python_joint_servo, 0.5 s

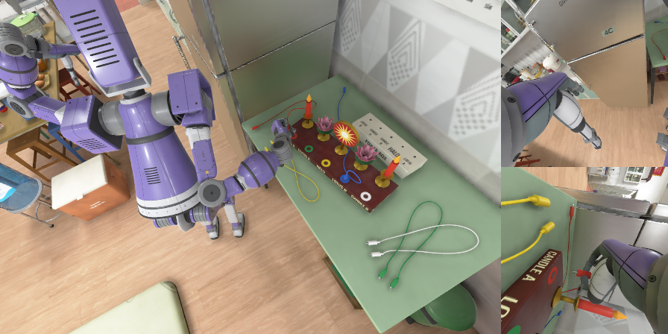R joints -32 -3 75 121 122 -54 -144, 118 -521 97, 59 -67 -44, 77 64 5, 2, tips 18 34 106, 19 58 107, 6 45 63, -10 43 56. L joints 127 67 -22 130 124 -111 42, 267 217 429, 0 0 -100, -82 57 0, 96, tips 15 12 123, 21 -106 124, 4 -106 125, -13 -107 122. Torso joints 395. Base. Camera -556 -434 924, 51 11 -85, -8 -98 -17
right.servo_j([-0.561, -0.060, 1.315, 2.107, 2.126, -0.935, -2.512])
right.gripper.move(0.002)
right.move_thumb(0.018, 0.034, 0.106)
right.move_index(0.019, 0.058, 0.107)
right.move_middle(0.006, 0.045, 0.063)
right.move_ring(-0.010, 0.043, 0.056)
left.servo_j([2.215, 1.168, -0.389, 2.268, 2.160, -1.936, 0.735])
left.gripper.move(0.096)
left.move_thumb(0.015, 0.012, 0.123)
left.move_index(0.021, -0.106, 0.124)
left.move_middle(0.004, -0.106, 0.125)
left.move_ring(-0.013, -0.107, 0.122)
torso.move(0.395)
base.move(0.000, 0.000, 0.000)

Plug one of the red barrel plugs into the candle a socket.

right.servo_j([-0.523, -0.032, 1.301, 2.006, 2.223, -0.951, -2.724])
right.gripper.move(0.000)
right.move_thumb(0.018, 0.037, 0.104)
right.move_index(0.020, 0.053, 0.105)
left.servo_j([2.218, 1.166, -0.390, 2.266, 2.161, -1.938, 0.736])
